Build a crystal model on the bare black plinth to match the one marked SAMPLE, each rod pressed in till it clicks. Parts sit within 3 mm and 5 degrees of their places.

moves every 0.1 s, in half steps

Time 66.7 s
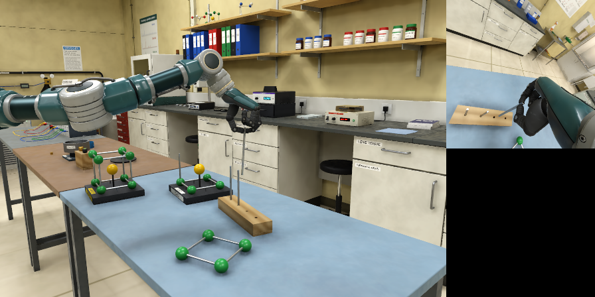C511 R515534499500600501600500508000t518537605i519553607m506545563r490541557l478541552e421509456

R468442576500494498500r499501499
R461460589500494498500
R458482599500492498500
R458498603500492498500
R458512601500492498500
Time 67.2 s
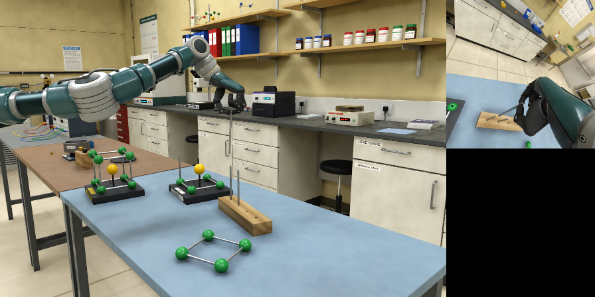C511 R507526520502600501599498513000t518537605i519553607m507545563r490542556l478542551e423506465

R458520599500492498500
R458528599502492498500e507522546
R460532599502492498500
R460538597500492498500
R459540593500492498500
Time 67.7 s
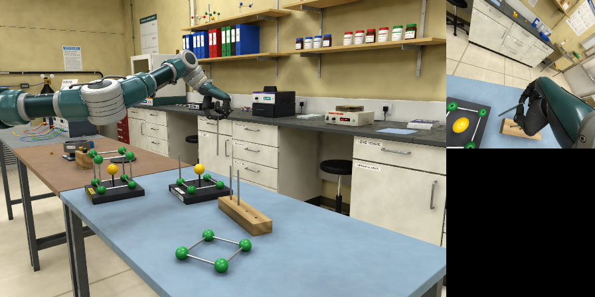C511 R496533547504600501598496521000t518537605i519553607m507545563r490542556l478542551e424510477

R459544593502492498500
R461546591502494498500
R461548591500494498500
R463546586500494498500
R469540570500494498500
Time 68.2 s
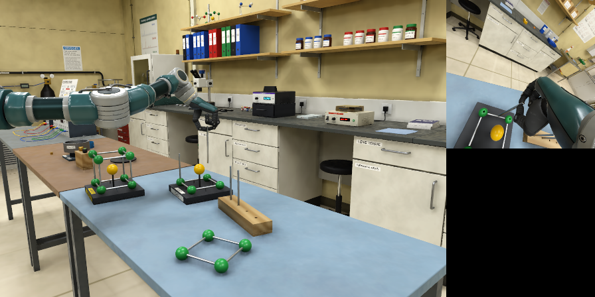C511 R485547574506600502596494527000t518537605i519553607m507545563r490542556l478542551e423515491

R479532548
R488524523502498498500
R493522507
R496518498
R498514500
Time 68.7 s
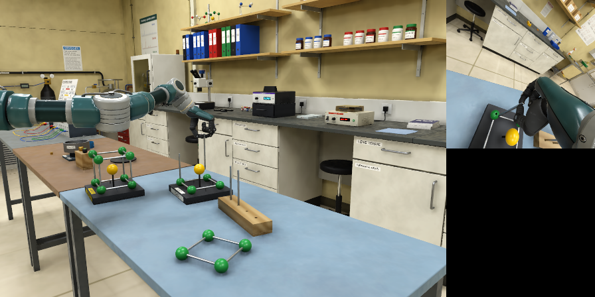C511 R483554581507600502595493529000t518537605i519553607m507545563r490542556l478542551e422518495

R498510502
R496508500
R496504500
hold
hold
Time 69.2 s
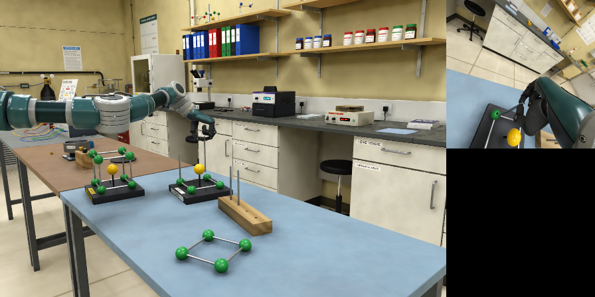C511 R483556581507600503595493529000t518537605i519553607m507545563r490542556l478542551e422519495

hold
R498500502
R498502504
R499502506
R501502506
R500502504
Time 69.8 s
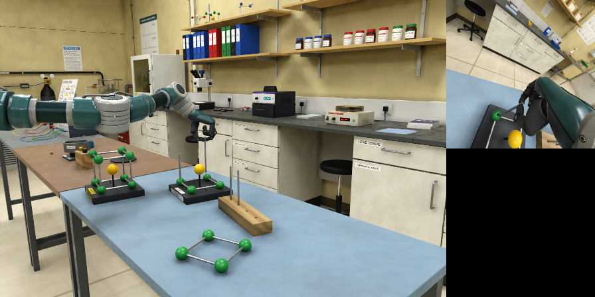C511 R483557582507600503595493529000t518537605i519553607m507545563r490542556l478542551e422519497

R500502504
R498502504
R496504502
R496506500
R498506498
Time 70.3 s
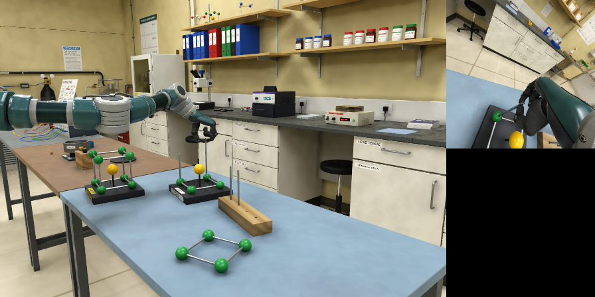C511 R484558583507600502595493529000t518537605i519553607m507545563r490542556l478542551e422520498

R498506500
R496506500
hold
hold
hold
R496508500
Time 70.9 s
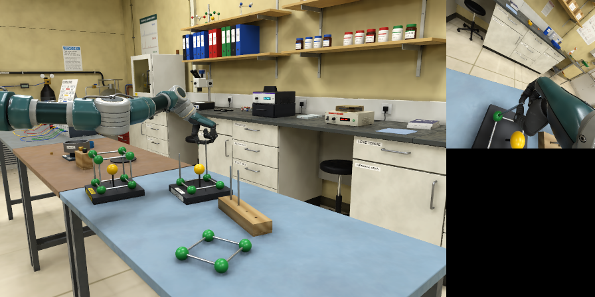C511 R484560582507600503595493529000t518537605i519553607m507545563r490542556l478542551e422520498

R496518500
R498524500498500500500
R498522500
R496520500
R496516498
